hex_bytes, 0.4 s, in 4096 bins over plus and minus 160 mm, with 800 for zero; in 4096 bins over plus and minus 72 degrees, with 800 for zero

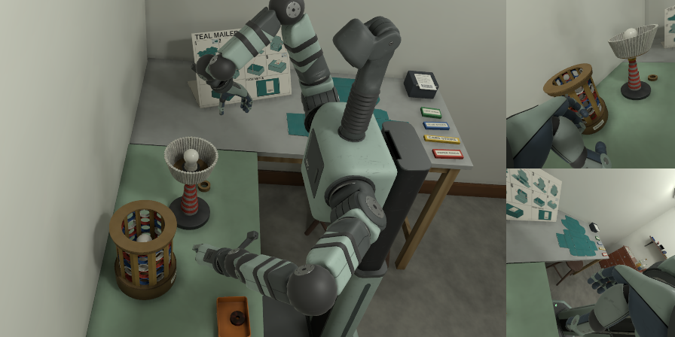R 46 980 1229, 0 100 -2, 87 1 50, 61, tips 12 3 105, 18 76 105, 3 76 105, -10 76 103. L 21 1158 813, 16 89 42, 94 0 -35, 31, tips 13 -10 91, 13 -70 91, 5 -36 62, -8 -34 55. Base. Camera 1368, 8 70 71, 99 -11 0

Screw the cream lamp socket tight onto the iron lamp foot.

done
